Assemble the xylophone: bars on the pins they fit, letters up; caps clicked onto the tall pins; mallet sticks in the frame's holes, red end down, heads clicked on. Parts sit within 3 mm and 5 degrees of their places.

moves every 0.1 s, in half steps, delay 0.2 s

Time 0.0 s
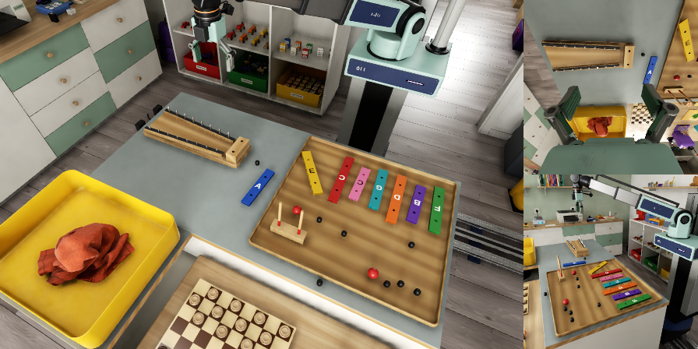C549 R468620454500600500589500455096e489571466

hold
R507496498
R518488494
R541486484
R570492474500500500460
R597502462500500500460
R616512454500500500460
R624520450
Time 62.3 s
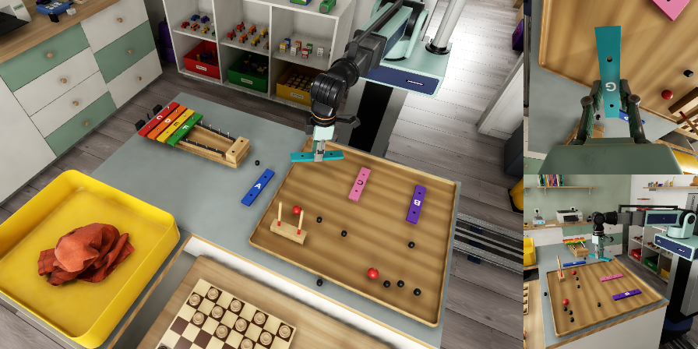C549 R540674424500600500496500400029e556619444

R418496529500550500500
R417496531502550501500
R418496532502550501500
R417496531502550501500
R418496529500550500500
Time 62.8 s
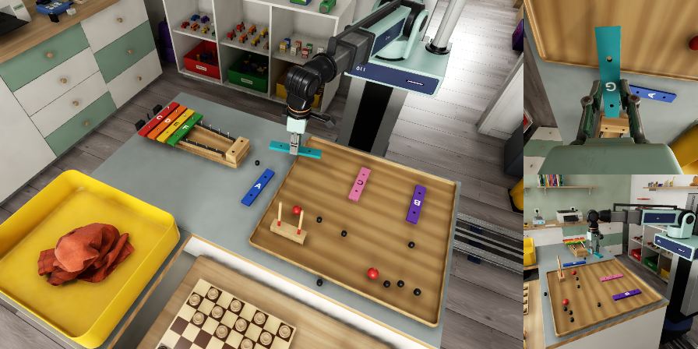C549 R523673430500600500463500407029e541618448

R417496531500550500500
R420496531500550500500
R418496532500550500500
R417498531500550500500
R417498531500550500500
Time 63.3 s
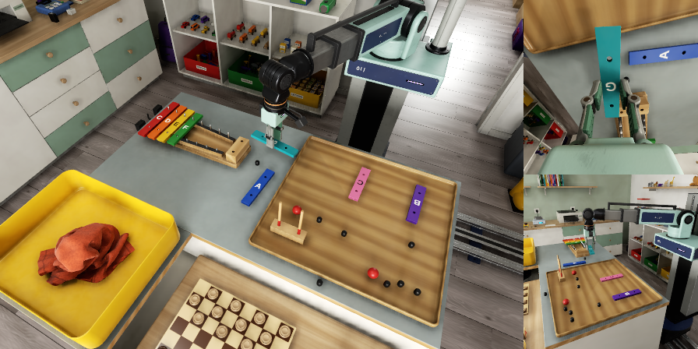C549 R509673436500600500436500423029e527617453

R418498529502550501500
R418498529502550501500
R418498529502550501500
R417498531500550500500
R418498532500550500500
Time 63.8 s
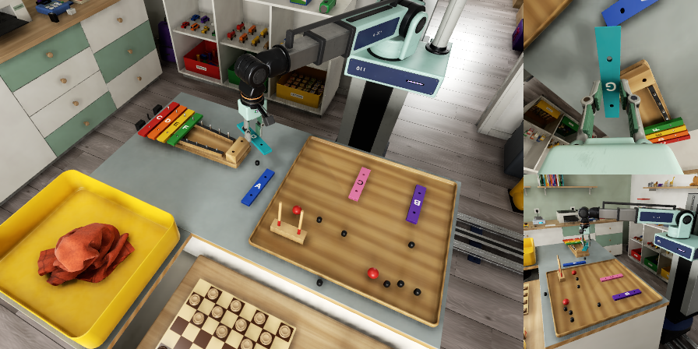C549 R492672442500600500413501450029e512617457

R418498532499550502500
R420500531500550503500
R418500529502552501500
R418500529500552500500
R417500531500550500500
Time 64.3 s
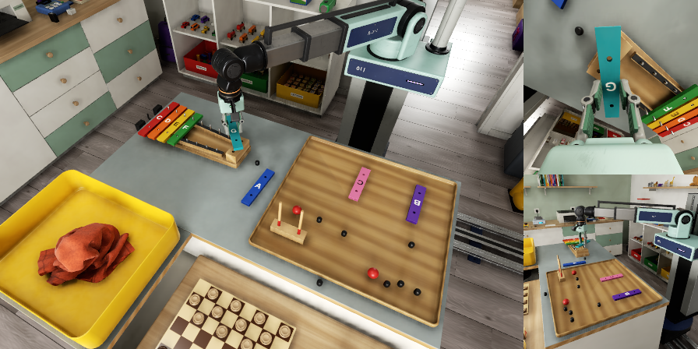C549 R476672448500600500401500483029e497617462

R417502531500550500500
R417502531502550501500
R418504529502550501500
R420504531500550500500
R422508530500548500500
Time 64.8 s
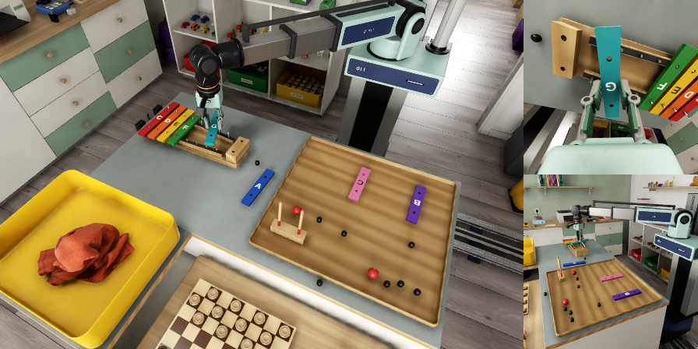C549 R458673455500600500402500522029e481617466

R426510528500544500500
R436514523500534500500
R448516520500524503500
R467516512
R482512506
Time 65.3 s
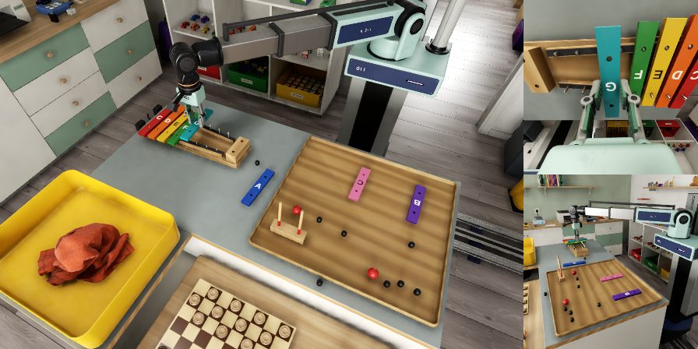C549 R444675460500600500411500546029e467619470

R493506502500502500500
hold
hold
hold
R500506500
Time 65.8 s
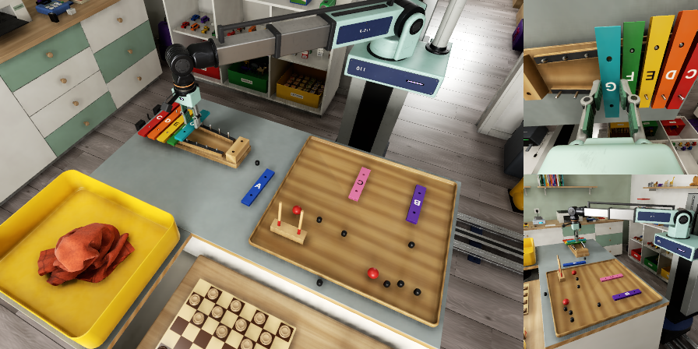C549 R443676461500600500412500548029e466620471

R502512501
R502520501
R500522500
R500526500
R500526500
R500524500
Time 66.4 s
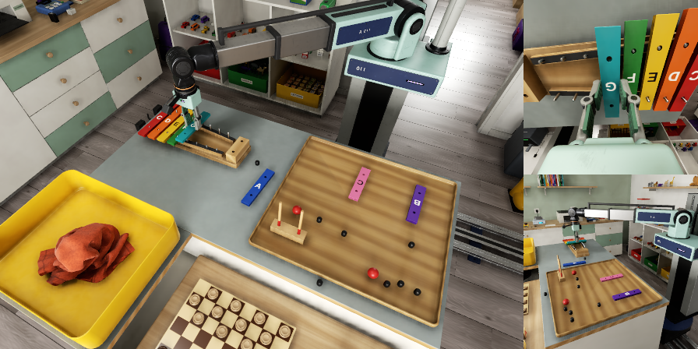C549 R443679461500600500412500548029e466623471

R500520500
hold
hold
hold
R500500500
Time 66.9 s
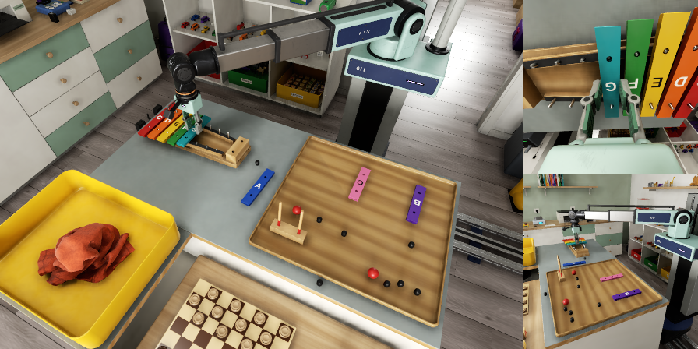C549 R443683461500600500412500547029e466626471

hold
hold
R500500500500500500510
hold
hold
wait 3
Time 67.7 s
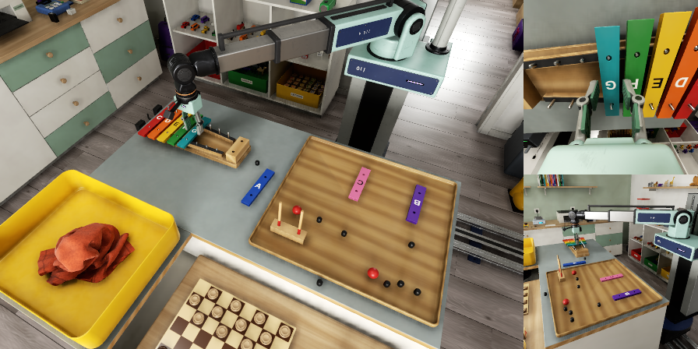C549 R443683461500600500412500547039e466626471

R500484500
R500466500
R500452500
R500450500500494500503
R500464500500472500500
R500478500500444500500
